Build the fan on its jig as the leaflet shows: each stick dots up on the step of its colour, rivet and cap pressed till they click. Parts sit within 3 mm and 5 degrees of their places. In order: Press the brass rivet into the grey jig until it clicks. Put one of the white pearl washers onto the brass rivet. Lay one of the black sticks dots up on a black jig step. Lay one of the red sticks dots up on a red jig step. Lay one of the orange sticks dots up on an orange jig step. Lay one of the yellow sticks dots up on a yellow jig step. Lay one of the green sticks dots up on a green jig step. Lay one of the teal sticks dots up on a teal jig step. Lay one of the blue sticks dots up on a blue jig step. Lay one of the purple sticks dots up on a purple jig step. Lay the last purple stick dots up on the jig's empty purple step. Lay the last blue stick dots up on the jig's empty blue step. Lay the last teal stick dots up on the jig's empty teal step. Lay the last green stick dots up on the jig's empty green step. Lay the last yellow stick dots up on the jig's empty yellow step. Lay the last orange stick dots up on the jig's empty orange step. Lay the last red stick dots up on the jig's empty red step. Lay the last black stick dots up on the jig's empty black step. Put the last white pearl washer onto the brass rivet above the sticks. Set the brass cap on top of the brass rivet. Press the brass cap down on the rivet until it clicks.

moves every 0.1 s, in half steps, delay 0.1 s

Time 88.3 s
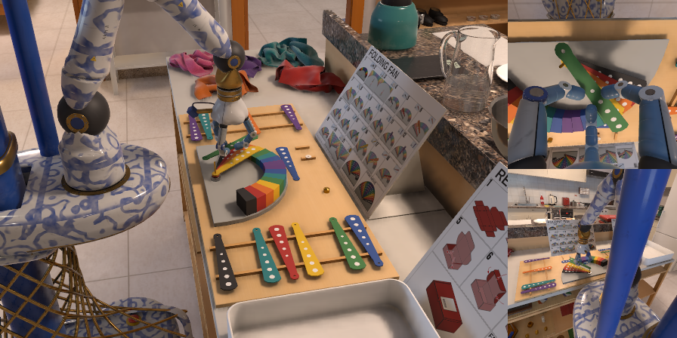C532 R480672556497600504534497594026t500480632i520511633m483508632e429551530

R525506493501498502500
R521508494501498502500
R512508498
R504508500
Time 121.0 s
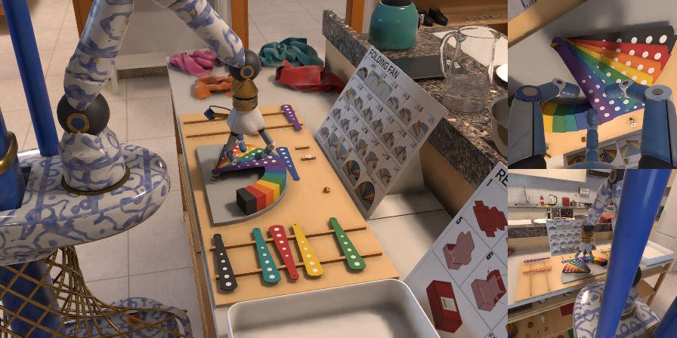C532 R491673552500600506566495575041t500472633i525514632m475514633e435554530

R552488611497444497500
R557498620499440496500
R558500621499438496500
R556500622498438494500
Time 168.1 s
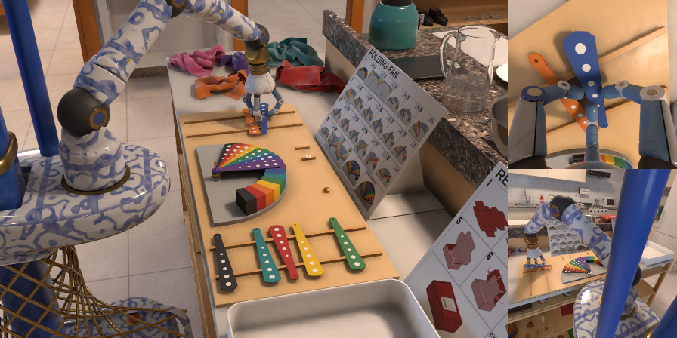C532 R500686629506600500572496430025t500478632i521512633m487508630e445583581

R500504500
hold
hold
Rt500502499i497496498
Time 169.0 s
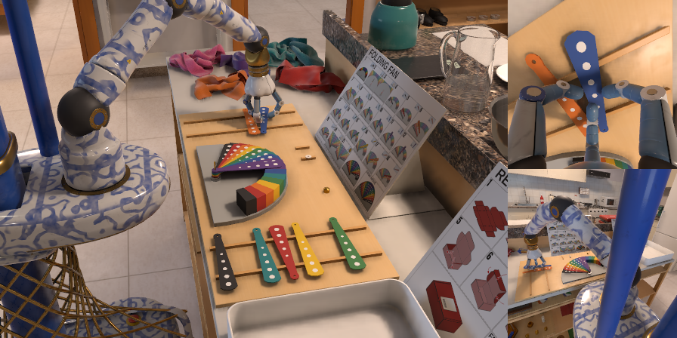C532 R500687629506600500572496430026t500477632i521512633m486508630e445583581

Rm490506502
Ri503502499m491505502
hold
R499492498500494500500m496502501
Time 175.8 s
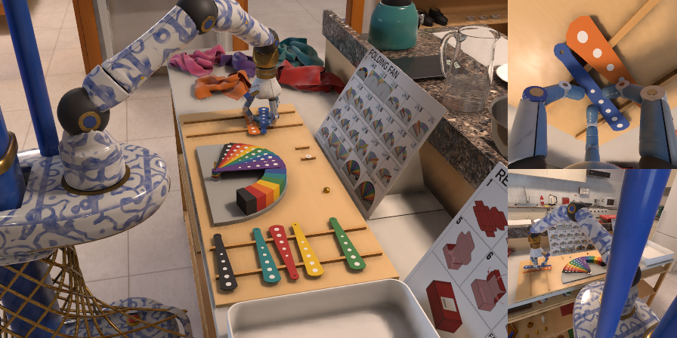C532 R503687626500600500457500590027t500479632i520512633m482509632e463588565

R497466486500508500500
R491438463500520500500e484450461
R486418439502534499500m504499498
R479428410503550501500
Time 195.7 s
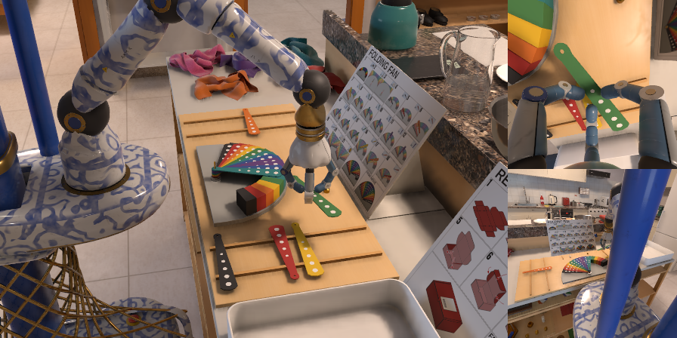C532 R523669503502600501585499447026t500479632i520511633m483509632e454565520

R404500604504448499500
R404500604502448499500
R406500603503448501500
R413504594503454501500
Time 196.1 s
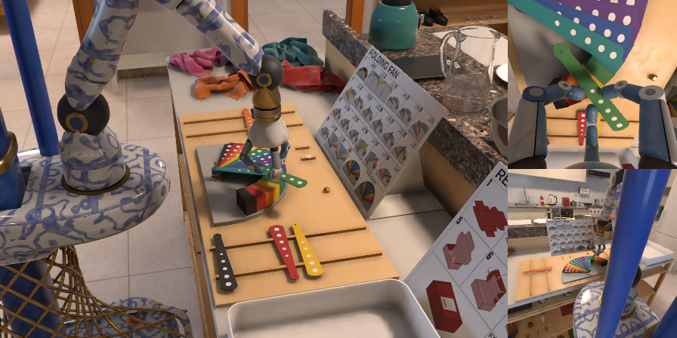C532 R502669525503600503598497483025t500479632i520510632m483509632e437554526

R429512578502462499500
R454514549502476499500
R480510520503490501500
R494506507
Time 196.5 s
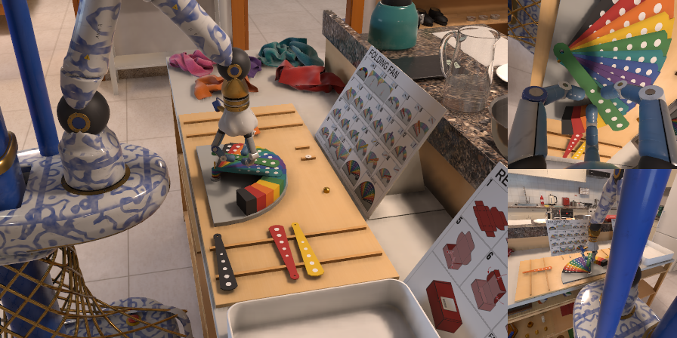C532 R487671541504600505599496511025t500479632i520510632m483508632e427551530

hold
hold
hold
hold
hold
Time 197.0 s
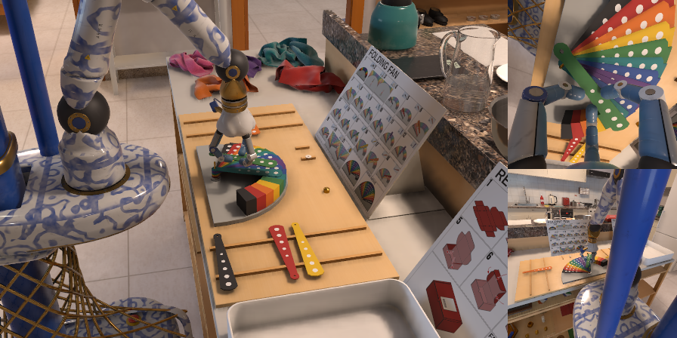C532 R486672542503600506599497512025t500479632i520510632m483508632e428551530

hold
R504502488
R506502476498500501500
R505504475
R505508479498500501500
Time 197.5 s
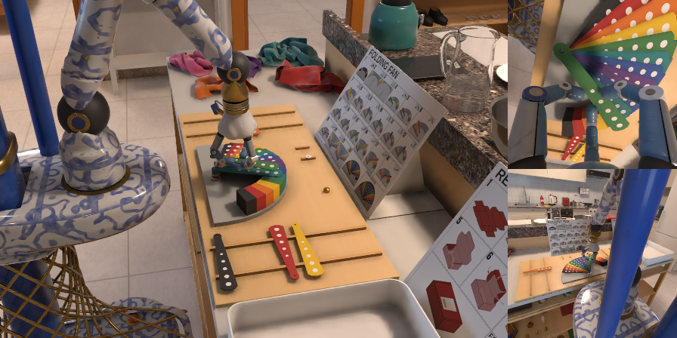C532 R487672539502600505599497512025t500479632i520510632m483508632e428551529

R504510488
R500510496
R500508500
R500506500
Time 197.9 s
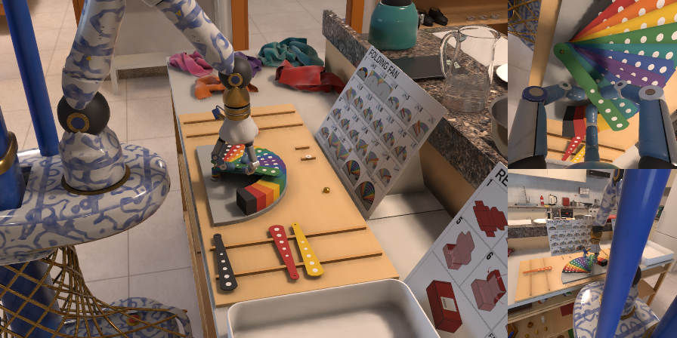C532 R487674536502600504599497512025t500480632i520510632m483509632e430552528

hold
hold
hold
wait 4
R500508500
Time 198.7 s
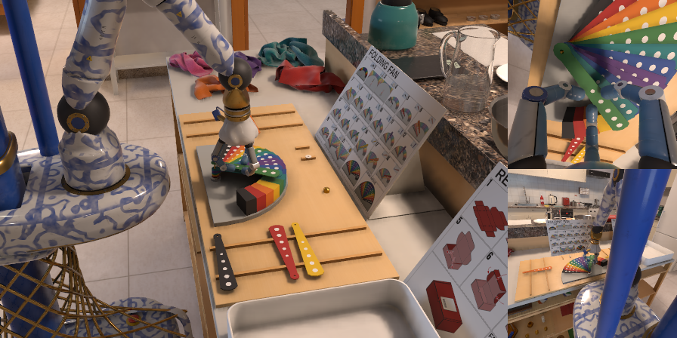C532 R487675536502600504599497512025t500480632i520510632m483509632e431552529

R500514500
R500514500
R500508500
hold
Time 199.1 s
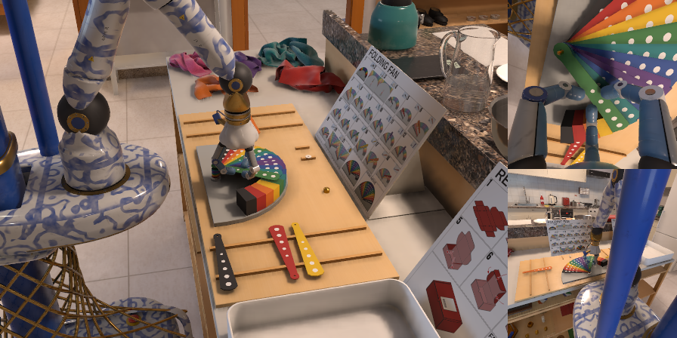C532 R487677536502600504599498512025t500480632i520510632m483508632e433553529

R500500500
hold
R500500500
Rt500502499i494497497
R500502500t500500499i497499498m501501499
Rt500496500i501502499m496503500
Rt500493502i504503500m493505501
R499500498t500493502i505504501m493506502
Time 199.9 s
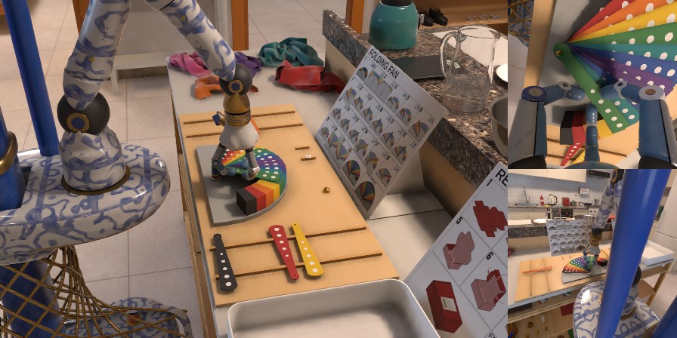C532 R487678536502600504599497512026t500479631i520511632m483509631e433553529

Rt500496501i505503501m495503501
R499498496i502502501
R500486496500502500500i501500500m499500500
R506474487500506500500
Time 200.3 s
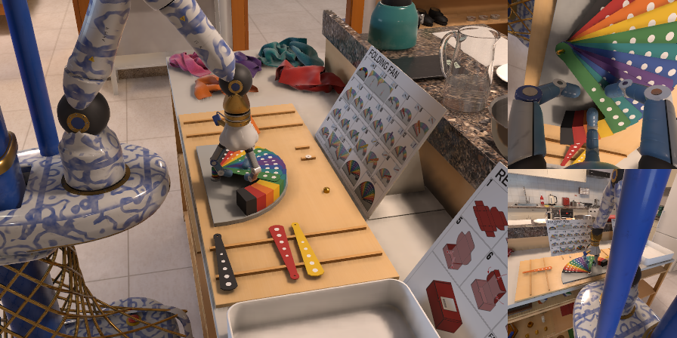C532 R487678536502600504599497512040t500472633i524514633m476514633e433553528

R522468462498520501500
R539468432499536503500
R554480405499548503500
R563494387499556503500
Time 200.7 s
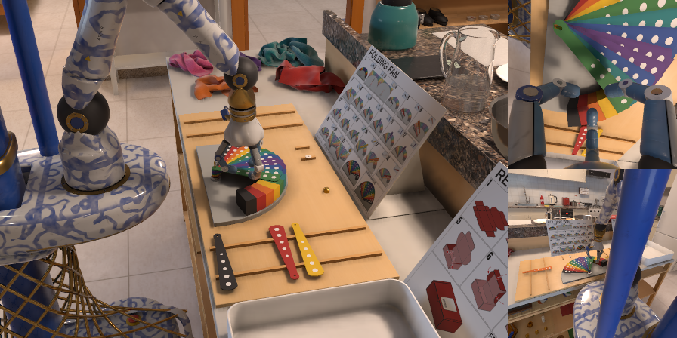C532 R492671528502600504600498497040t500472633i525514633m476514633e432552527

R566498379499562503500e554530463
R567500381496562501500
R565506382496560501500
R563516387496558501500
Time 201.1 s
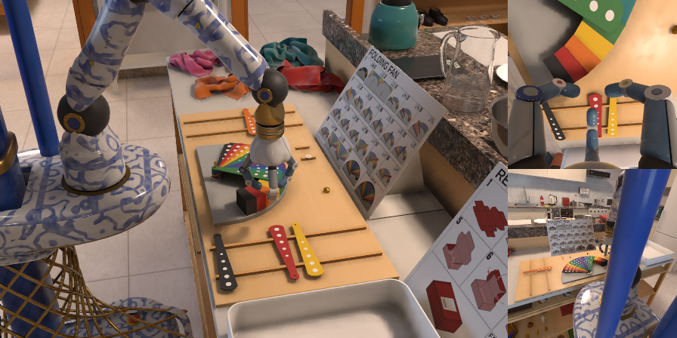C532 R506670502501600502589500454040t500472633i525514633m476514633e443559519

R555534401496550500500
R544548424497540499500
R526542456497524499500
R512526481497510497500
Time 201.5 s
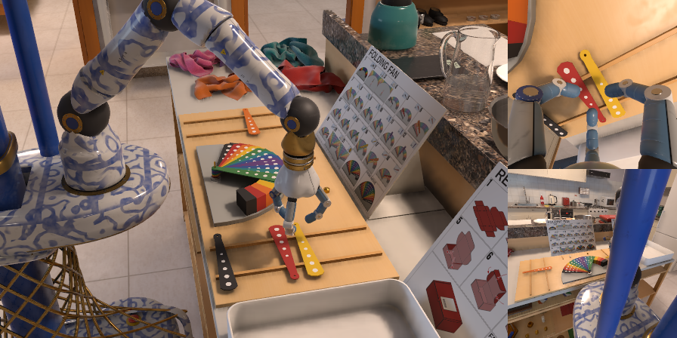C532 R518677481500600501565501424040t500472633i525514633m476514633e457570512

R503510497
R500504500499500498500
R500500500
hold
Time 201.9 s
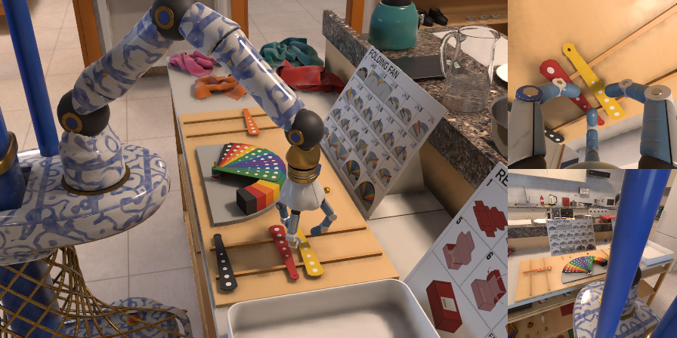C532 R520681478501600500561500421040t500472633i525514633m476514633e460573510

hold
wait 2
R500510500
R500522500
R502528499
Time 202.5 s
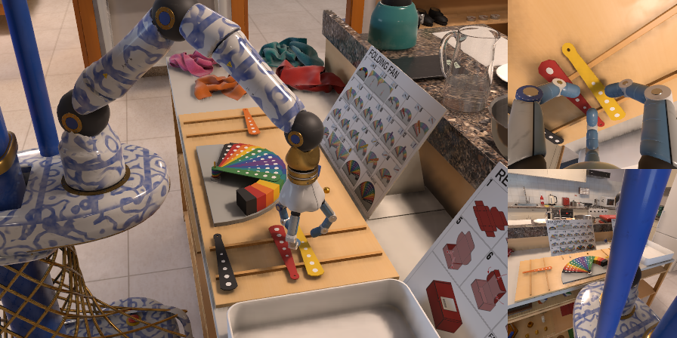C532 R520682478501600500562500421040t500472633i525514633m476514633e460573510

R501526497498500501500
R499520498
R500512500500500500500
hold
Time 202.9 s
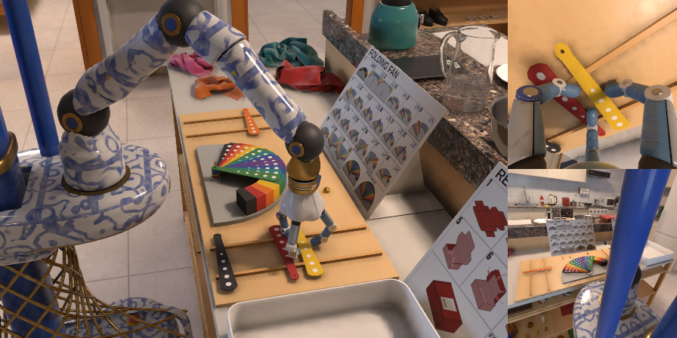C532 R520687478500600499562499421040t500472633i525514633m476514633e462576510

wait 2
Rt500506500i495498500m505498500
hold
Ri495498500m505498500
Rt500503500i496497500m504497500
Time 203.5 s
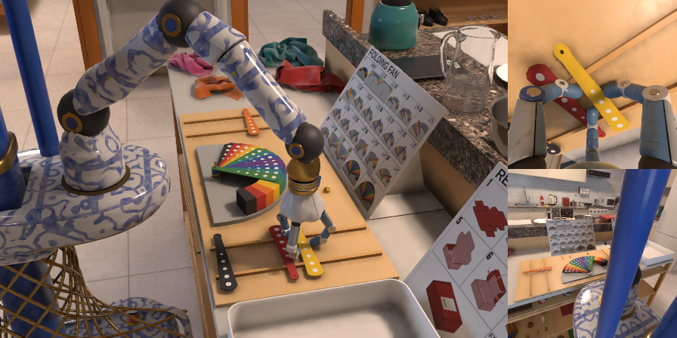C532 R520687478500600500562500421033t500476633i522513633m479512633e462576510

Ri500499500m504498500
Rt500503500
Rt500500499i496498498m503499498
Rt500501498i493496497m504498497
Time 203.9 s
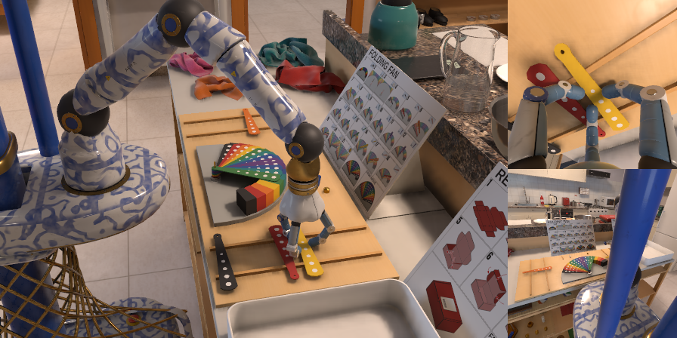C532 R520687478500600500561500421028t500479633i521512633m482510633e462576510

R499494503t500502498i492496497m505498497
R496482506500498500500
R491458516500492500500
R481432535502486499500
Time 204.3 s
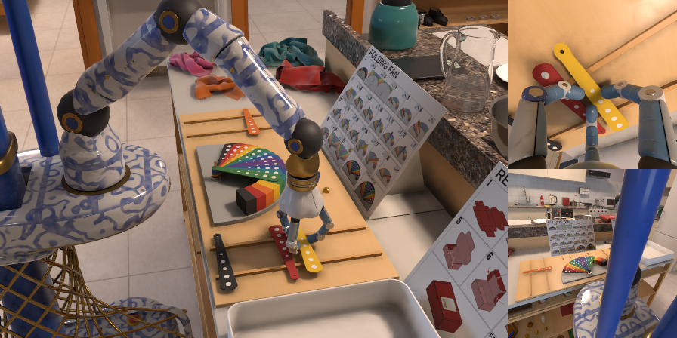C532 R519684479500600500563499422026t500479632i520511633m483509632e461575510

R470426556502478499500
R459438573503470501500
R451458591503462501500
R444480602502458499500
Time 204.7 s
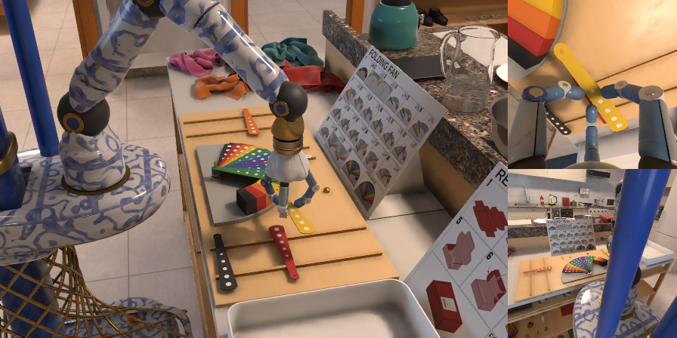C532 R512670492501600501576499435026t500479632i520511633m483509632e450563516

R439494610504456499500
R437498611504454499500
R439500610502454499500
R437500613502454499500
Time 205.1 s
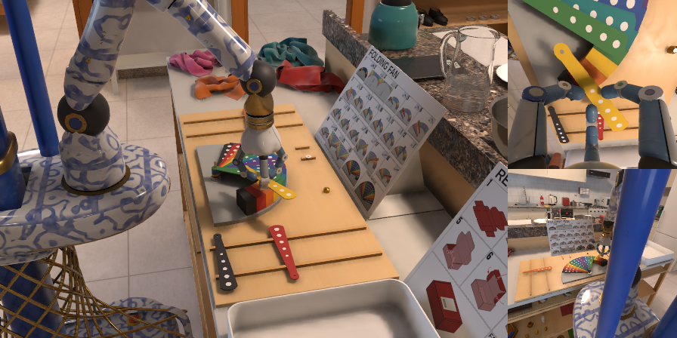C532 R498669516503600503593498464026t500479632i520511633m483509632e436554523

R442504603504458499500
R453510586504464499500
R467514561502474499500
R482512532503488501500
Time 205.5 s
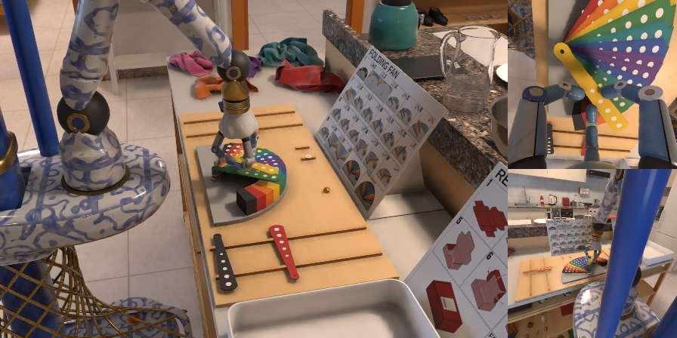C532 R487670537504600504600496493026t500479632i520511633m483509632e427551528

R493508511503496501500
hold
hold
hold
hold
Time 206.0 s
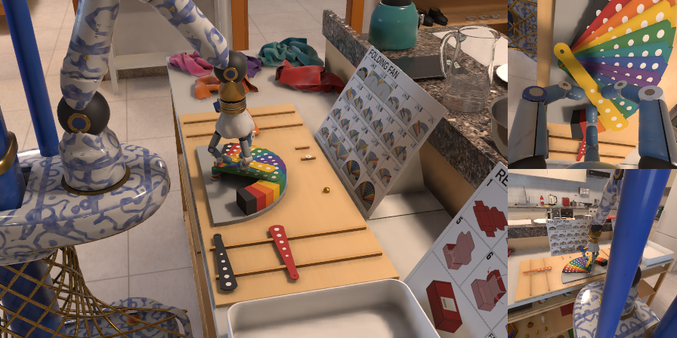C532 R485672539503600505600497497026t500479632i520511633m483509632e427551529

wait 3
R501502487502500499500
R502502476
R501504474504500499500
R501508478
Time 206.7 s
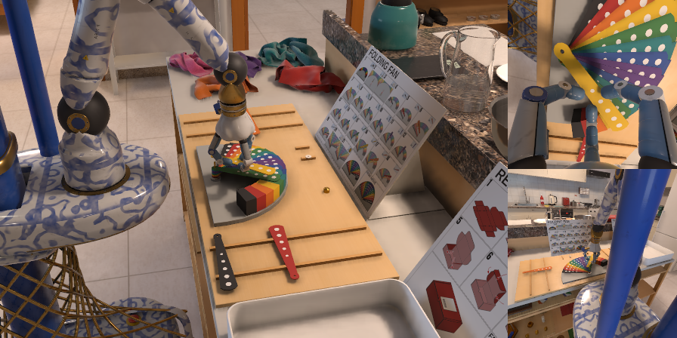C532 R486672537504600506600497497026t500479632i520511633m483509632e427551528

R501510487
R500510496
R500508500
R500506500
